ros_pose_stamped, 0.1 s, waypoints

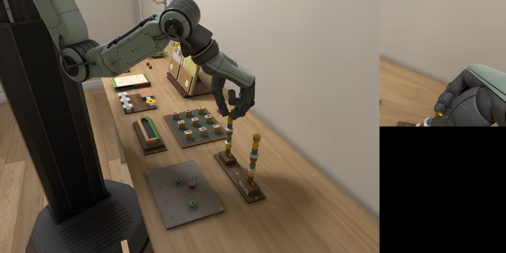R 571 270 173, 0 0 -100, 63 77 0, 5, tips 23 43 149, 28 70 151, 7 65 150, -14 50 75. Camera 979 -216 528, -64 55 -54, 65 76 0
pose: {position: {x: 0.5713, y: 0.2705, z: 0.1728}, orientation: {x: -0.336, y: -0.942, z: -0.002, w: 0.000}}
gripper: {position: 0.0050}
thumb: {thumb_x: 0.0226, thumb_y: 0.0434, thumb_z: 0.1485}
index: {index_x: 0.0281, index_y: 0.0701, index_z: 0.1507}
middle: {middle_x: 0.0073, middle_y: 0.0651, middle_z: 0.1496}
ring: {ring_x: -0.0136, ring_y: 0.0502, ring_z: 0.0746}

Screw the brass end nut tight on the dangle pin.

pose: {position: {x: 0.5716, y: 0.2709, z: 0.1736}, orientation: {x: -0.336, y: -0.942, z: -0.002, w: 0.000}}
gripper: {position: 0.0000}
thumb: {thumb_x: 0.0259, thumb_y: 0.0487, thumb_z: 0.1464}
index: {index_x: 0.0264, index_y: 0.0685, index_z: 0.1491}
middle: {middle_x: 0.0053, middle_y: 0.0611, middle_z: 0.1487}
ring: {ring_x: -0.0136, ring_y: 0.0501, ring_z: 0.0747}
